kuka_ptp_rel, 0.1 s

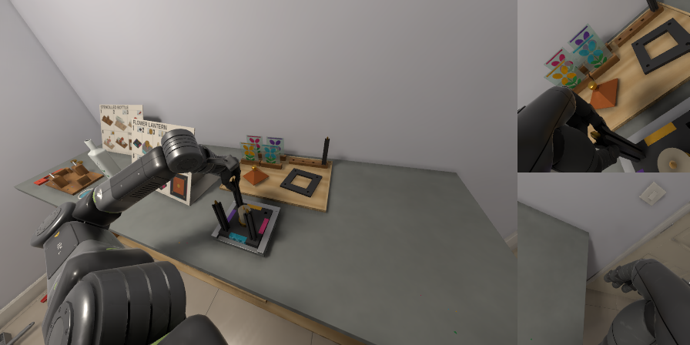R joints 131 34 -62 104 91 -115 69, 415 -129 403, 0 0 -100, 100 0 0, 96, tips 15 -12 123, 21 106 124, 4 106 125, -13 107 122, -28 104 102. L joints 140 109 -109 138 67 -87 47, 348 429 135, 3 1 -100, -94 -34 -4, 3, tips 17 -35 124, 17 -61 125, 6 -45 62, -10 -43 56, -22 -42 51. Torso joints 180. Base. Head 44 31. Camera 139 62 495, 52 59 -62, 69 -72 -11

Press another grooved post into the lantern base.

L: PTP_REL {A1 -0.15, A2 -0.17, A3 -0.04, A4 -0.09, A5 -0.12, A6 0.00, A7 0.00}
L: GRIP(0.0)
